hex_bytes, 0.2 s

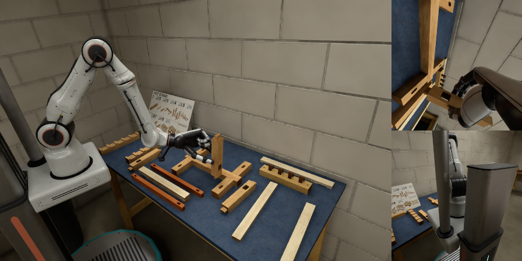R 19 622 876, 72 33 -60, 64 1 77, 30, tips 22 42 176, 33 93 178, 10 93 177, -14 61 79, -31 59 72. Base. Camera 804, -5 47 88, 100 10 0

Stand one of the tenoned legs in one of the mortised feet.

8447BC8DD87877C83FE3F800800800800800800800800800800800800800800800800800800
